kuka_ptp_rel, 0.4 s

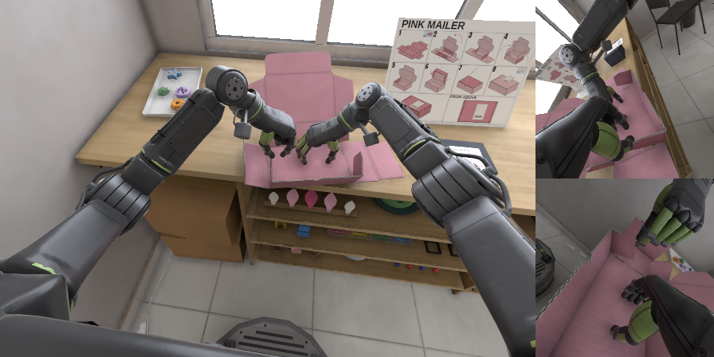R joints 68 6 -57 28 90 -78 -85, 593 -62 817, 1 0 -100, -11 99 0, 54, tips 15 12 124, 21 80 125, 4 82 125, -12 82 122, -28 84 109. L joints 51 18 -39 84 64 -83 -32, 527 45 898, 2 1 -100, -30 96 0, 5, tips 16 -31 122, 16 -59 123, 6 -43 69, -10 -41 62, -21 -40 56. Torso joints 408. Base. Head 8 53. Camera 92 10 1369, 60 9 -80, 14 -99 0

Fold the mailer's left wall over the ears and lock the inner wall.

R: GRIP(61.5)
R: SET_index({index_x 0.1, index_y 1.0, index_z 0.0})
L: PTP_REL {A1 1.69, A2 2.80, A3 0.94, A4 1.68, A5 -4.98, A6 4.40, A7 -2.39}
L: GRIP(15.3)
L: SET_thumb({thumb_x -0.8, thumb_y 4.0, thumb_z 1.6})
L: SET_index({index_x -0.8, index_y -5.9, index_z 1.6})
L: SET_middle({middle_x 0.1, middle_y 0.1, middle_z 3.3})
L: SET_ring({ring_x 0.1, ring_y 0.0, ring_z 2.7})
L: SET_little({little_x -0.3, little_y 0.1, little_z 2.5})
